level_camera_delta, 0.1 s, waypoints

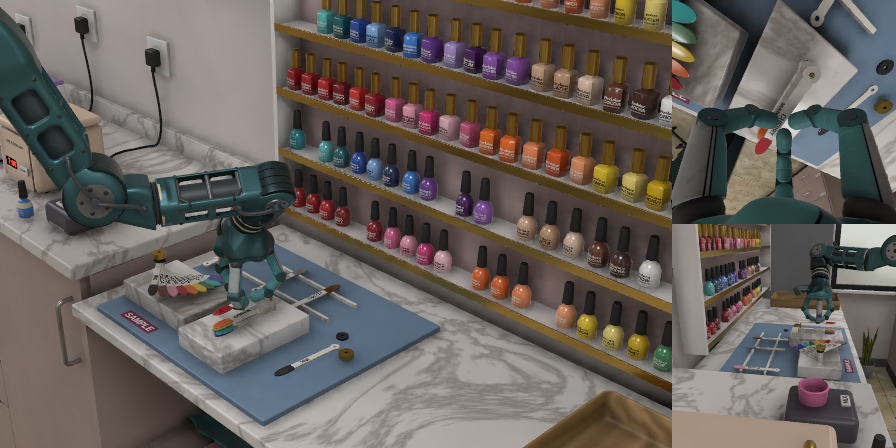R -154 821 1440, -1 100 0, 72 1 -69, 13, tips 0 -16 137, 12 7 136, -12 7 137. Base. Camera 1709, 0 43 91, 100 1 0

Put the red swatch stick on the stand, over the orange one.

R501502500500500500496t500502499i499499499m501500499 B500500500
